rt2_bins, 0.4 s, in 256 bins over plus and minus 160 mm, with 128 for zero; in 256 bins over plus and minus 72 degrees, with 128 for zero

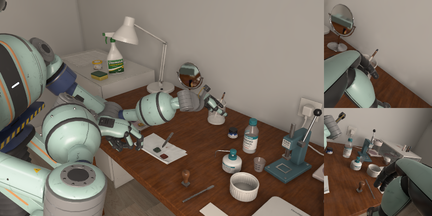R 394 39 940, 25 23 -94, 97 -2 25, 42, tips 15 18 124, 24 75 125, 6 75 125, -10 41 66. L 713 396 883, 81 11 -58, 12 -99 -2, 37, tips 15 -11 124, 15 -82 126, 6 -44 74, -10 -40 66. Camera 565 -620 1412, -9 88 -46, 100 9 -3

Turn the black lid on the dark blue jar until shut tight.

1 128 128 128 128 128 128 142 128 128 128 128 128 128 128 128 128 128 128 128 128 128 128 128 128 128 157 128 128 128 128 128 128 128 128 128 128 128 128
